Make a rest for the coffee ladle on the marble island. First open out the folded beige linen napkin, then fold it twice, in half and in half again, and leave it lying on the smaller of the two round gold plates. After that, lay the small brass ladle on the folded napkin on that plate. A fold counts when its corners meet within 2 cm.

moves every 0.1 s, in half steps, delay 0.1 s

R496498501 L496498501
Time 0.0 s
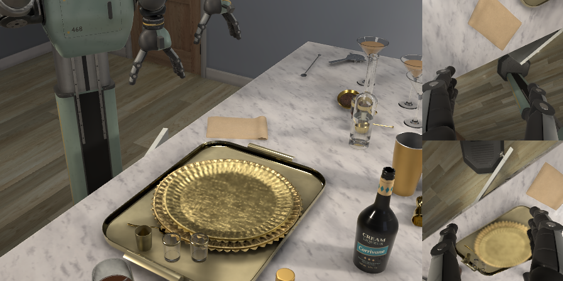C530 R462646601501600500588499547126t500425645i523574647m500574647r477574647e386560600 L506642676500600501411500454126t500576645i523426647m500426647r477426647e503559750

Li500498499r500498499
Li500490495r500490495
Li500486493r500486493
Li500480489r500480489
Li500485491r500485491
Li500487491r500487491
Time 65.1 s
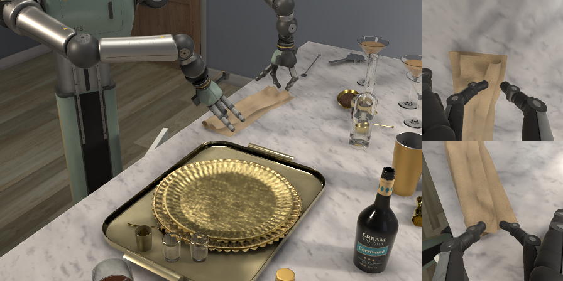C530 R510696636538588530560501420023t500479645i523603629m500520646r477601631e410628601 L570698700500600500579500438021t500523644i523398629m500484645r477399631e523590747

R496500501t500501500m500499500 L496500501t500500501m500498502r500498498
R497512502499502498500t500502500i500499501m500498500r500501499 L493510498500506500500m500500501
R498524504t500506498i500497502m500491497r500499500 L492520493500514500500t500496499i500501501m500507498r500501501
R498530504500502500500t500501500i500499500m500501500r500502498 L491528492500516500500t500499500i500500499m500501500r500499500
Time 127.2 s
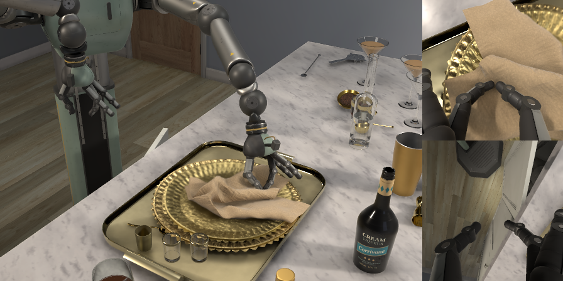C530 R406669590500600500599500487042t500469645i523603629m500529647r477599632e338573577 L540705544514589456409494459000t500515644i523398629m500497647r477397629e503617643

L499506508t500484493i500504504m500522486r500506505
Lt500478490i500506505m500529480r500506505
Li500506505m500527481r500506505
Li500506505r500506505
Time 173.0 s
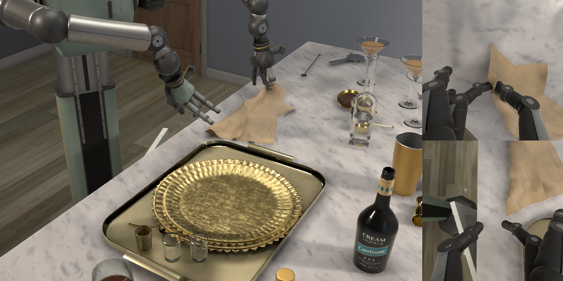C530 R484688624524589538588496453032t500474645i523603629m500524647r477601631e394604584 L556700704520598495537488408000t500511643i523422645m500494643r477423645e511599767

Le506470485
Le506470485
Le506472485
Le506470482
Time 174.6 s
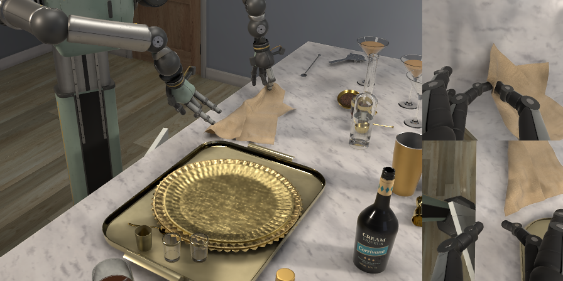C530 R487689623527589537588493453032t500474645i523603629m500524647r477601631e395605585 L556701704521598495537488408000t500511643i523419644m500494643r477419643e514573749

R576520499491500479500 L500514503t500513502i500482488m500484503r500482489
R583526496488500479500 L498514501t500514502i500487491m500482503r500485489
R576532496490500480500 L497514500t500509501i500491493m500490502r500490492
R557540498492500483500e533532532 L496510501t500504501
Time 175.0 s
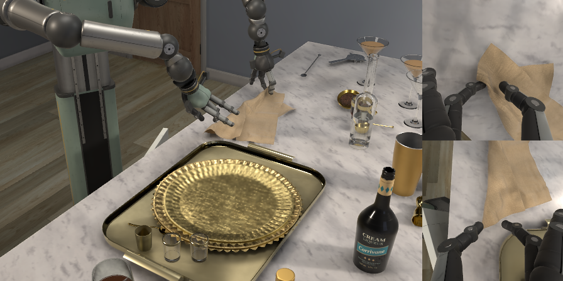C530 R504695623539587531586478454032t500474645i523603629m500524647r477601631e403611592 L556705704520598495537488408028t500524645i523399631m500478646r477400632e516576749

R532548498e527528527 L496504501t500501500r500496496
R512546499e519532521 L496500501i500498498
R501536502e511528514
R498522501 L498490501r500498498
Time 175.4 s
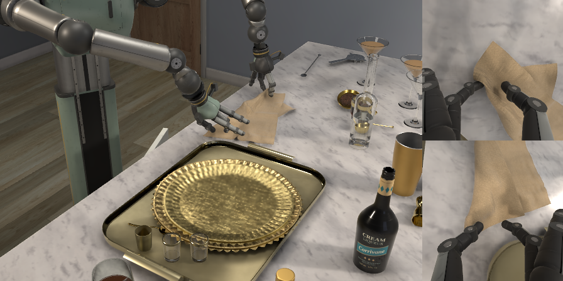C530 R509704622542586530585474455032t500474645i523603629m500524647r477601631e407617596 L556706704521598495537488408030t500525645i523399631m500477647r477400631e516576749

L501474504500498503500
R491500507 L505452506501494507500
R484498518 L508432504501492512500
R475498530 L515436483503492513500
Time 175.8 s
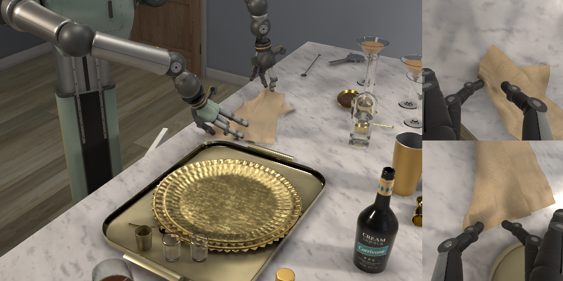C530 R508706624542586529585474454032t500475645i523603629m500524647r477601631e406617595 L558696705516599496541490409030t500524645i523399631m500477647r477401632e513571749

R470498536t500499500 L526462449503492513500
R470498539 L535486424503490513500
R471498541500498500500 L537498415501490512500
R473498537 L535500422501492512500e549558443
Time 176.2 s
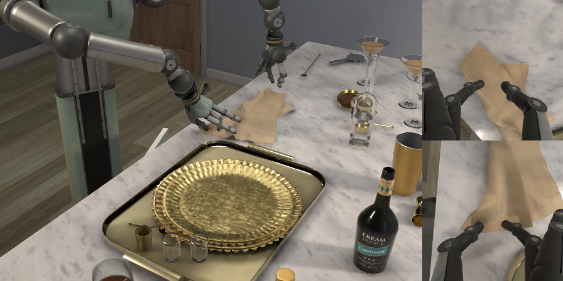C530 R502706632542586529585474455032t500474645i523603629m500524647r477601631e403618592 L565692690507600499548496412030t500524645i523399631m500477647r477401632e521579742

R475498530 L528498432502494509500e539538436
R480496523 L523496441501494507500
R487496513 L514496453
L510496467500498503500
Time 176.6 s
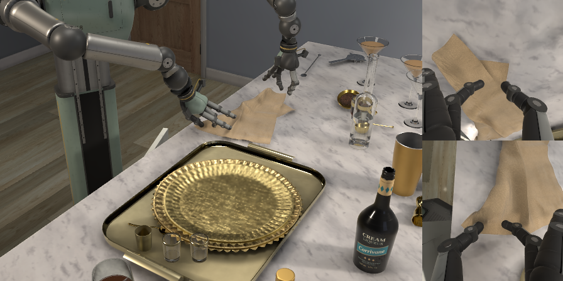C530 R499706637542586530585474455032t500474645i523603629m500524647r477601631e402618591 L570692677500600500552500414030t500524645i523399631m500477647r477401632e527584729

L505496483
hold
L497498502
hold
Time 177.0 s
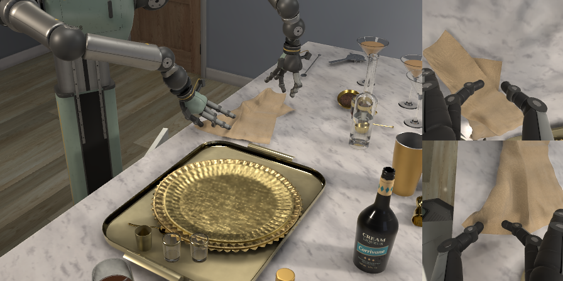C530 R499706637542586530585474455032t500474645i523603629m500524647r477601631e402618591 L571692675499600500552500415030t500524645i523399631m500477647r477401632e528584726

R496498501
hold
L496498501
hold
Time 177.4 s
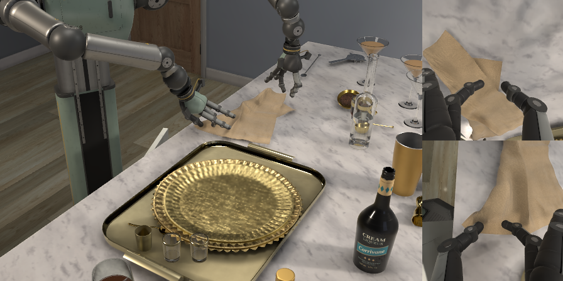C530 R498706637542586530585474455032t500474645i523603629m500524647r477601631e402618591 L571692675500600500552500415030t500524645i523399631m500477647r477401632e528584726

L496496501
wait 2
R497490500502500506500 L499504506499498498500
R498480501506500511500e514480514 L502514509
R498478504508500517500 L501522512
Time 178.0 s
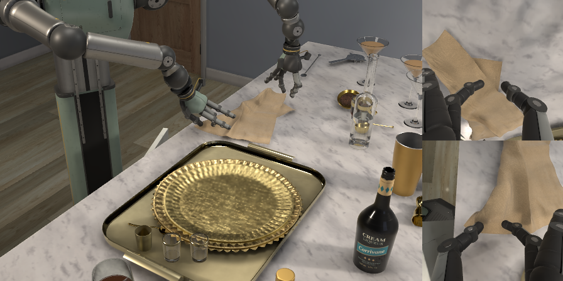C530 R498704637538587532586478455032t500474645i523603629m500524647r477601631e403616592 L572694676500600500553500415030t500524645i523399631m500477647r477401632e528585727

R495484509510500523500 L503526510
R490490510513502523500 L503530508
R487496510510502520500 L502530509
R489500506506500511500 L499518506
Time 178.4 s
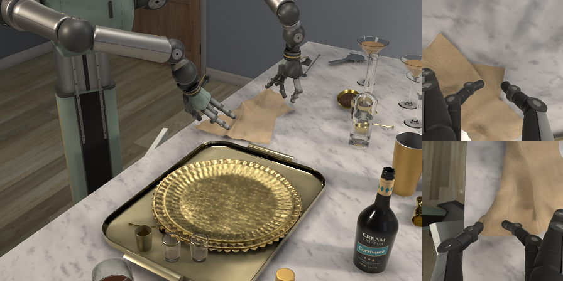C530 R497702639524589539588496453032t500474645i523603629m500524647r477601631e408614597 L573701677500600500553500415030t500524645i523399631m500477647r477401632e529588726

hold
hold
R496498501
hold
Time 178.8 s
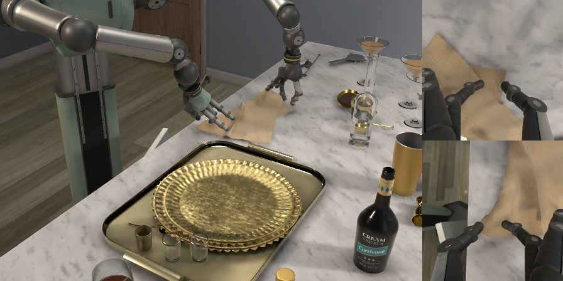C530 R496702639523589539588498453032t500474645i523603629m500524647r477601631e408614597 L573701677500600500553500415030t500524645i523399631m500477647r477401632e530588726

hold
R498504501501500502500 L497504500
R498512504 L497514500
R498520504500498503500 L498522501502500499500
R498522504501498504500 L497526502503500500500
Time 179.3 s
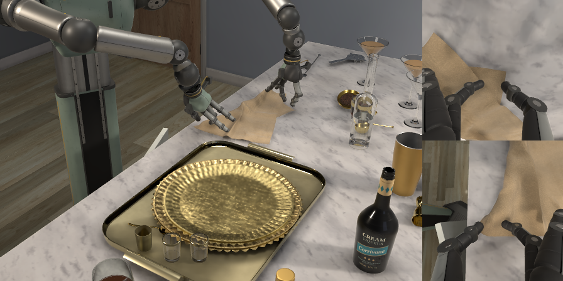C530 R497704639522589540588499453032t500474645i523603629m500524647r477601631e410616599 L573704677500600500553500415030t500524645i523399631m500477647r477401632e530590724

R498522504 L497526502
R498518504 L496520501
R497510502 L496512501
hold
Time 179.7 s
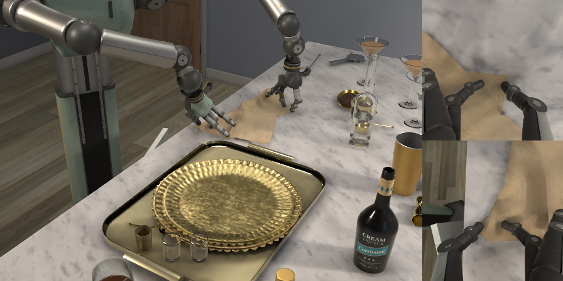C530 R497708640521589540589500454031t500474645i523603629m500524646r477601631e411618600 L573709677500600501553501415029t500524644i523399631m500477646r477401632e531591722

R496508501500500503500 L497506502t500501501
L497504502
R496506501
Rt500499501m500501501 L497502502m500499501
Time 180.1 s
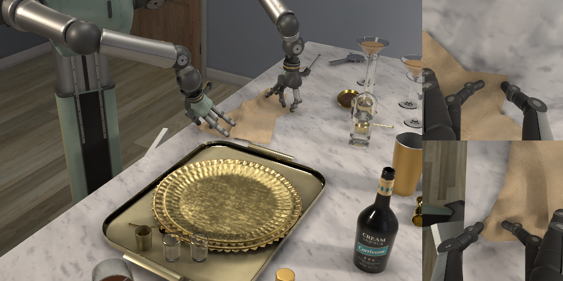C530 R497708640521589540589501454032t500474645i523603629m500524646r477601631e411618601 L573709677500600500553500415028t500524644i523399631m500478646r477401632e531591722

Lt500502501
hold
Rm500501502
R496506501t500498501
Rm500502502 Lt500502501m500498501
Rt500504500m500498501r500502498 Lt500497500i500498498m500503500
Rt500506500m500495500 Lt500496500m500504500
R494504499 Lt500495500m500505500
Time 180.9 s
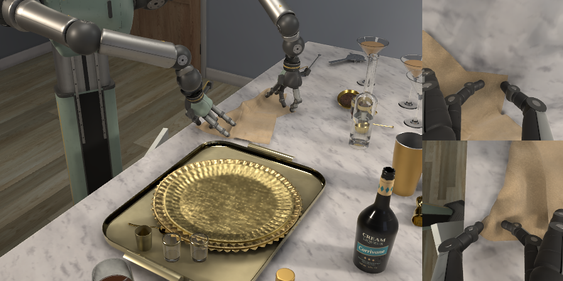C530 R497708640521589540589500454030t500476645i523603629m500523647r477600631e411618601 L573708677500600500553500415025t500522645i523400631m500479646r477401632e531591722

Rt500506500 Lt500495500m500504500
R494506502t500506500m500495500 Lt500496500m500504500
Rt500506499m500495500 Lt500496500m500504500
R497504500t500507499m500495500 Lt500496500m500505500
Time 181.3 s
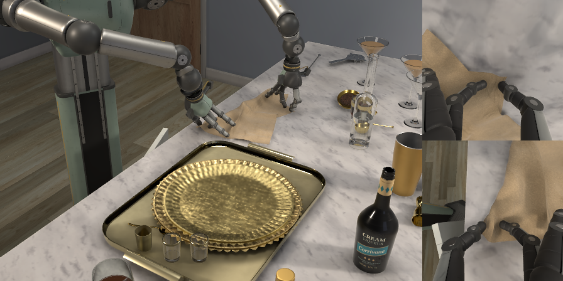C530 R497708640520589541589501454021t500480646i523603629m500519647r477600632e411618601 L573708677500600500553500415018t500518645i523400632m500483646r477401632e531591722

Rm500495500 Lt500496500
Rt500506500m500495500 Lt500496500m500505500
Rt500505500m500495500 Lt500496500m500505500
R494506502t500505500m500494500 Lt500496500
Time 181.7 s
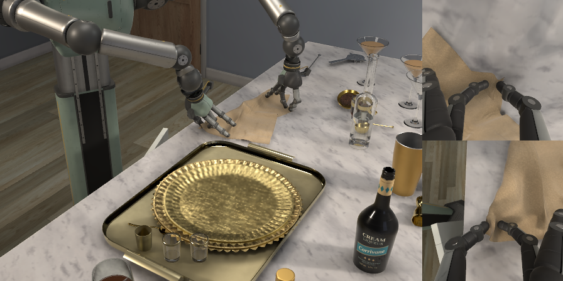C530 R497708639520589540589501454012t500486645i523603629m500516647r477600632e411618601 L573708677500600500553500415010t500515645i523400632m500487647r477401632e531591722

Rt500505500m500494500 Lt500496500m500505500
R496504501t500505500m500494500 L497502502t500496500m500505500
Rt500506500m500494500 Lt500496500m500505500
Rt500506499m500494499 Lt500496500m500505500
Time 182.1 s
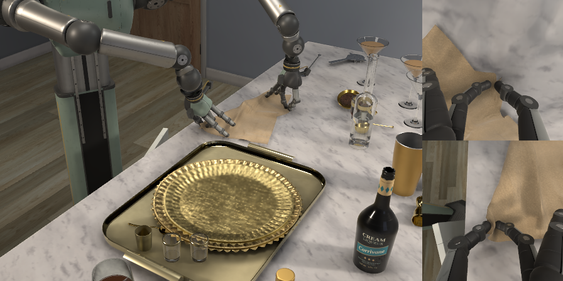C530 R497707640520589541589501454004t500489646i523603629m500511647r477600632e411618601 L573708677500600500553500415002t500511645i523400632m500491647r477401632e531591722

Rt500507499m500493499 Lt500496500m500505500
Rt500507499m500492499 L498504504t500496500m500505500
Rt500504499m500497499 Lt500495500m500505500
R497504500t500512495i500499501m500484493r500501499 Lm500505500
Rt500520489i500496504m500472484r500498501 L497504502t500497500m500501500
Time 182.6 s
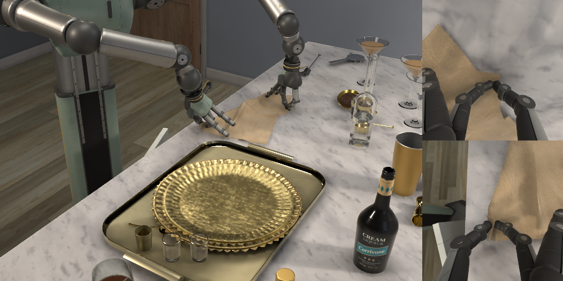C530 R497707640520589541589501454002t500490647i523603629m500510648r477600632e411618601 L573708677500600500553500415000t500508645i523400632m500495647r477401632e531591722

Rt500526485i500493506m500464477r500495504 L497504502t500491496i500499499m500514493r500498498
R499504498t500525486i500492506r500494504 Lt500483491i500502501m500526485r500501501
Ri500493505r500496503 L498502504t500477487i500505504m500534477r500504503
Ri500494505r500496503 Li500506504r500506504
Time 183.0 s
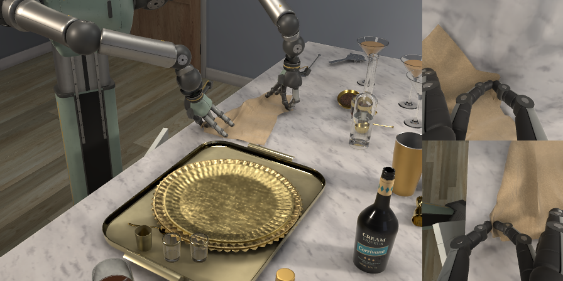C530 R497707640520589540589501454000t500491646i523595636m500509647r477593637e411618601 L573708677500600500553500415000t500507645i523403634m500495647r477402633e531591722

Ri500493504 L497502502i500504503r500506505
Ri500493504r500496502 Li500502502r500507504
Ri500494504 Lr500507504
Ri500493504 Li500501500r500507504
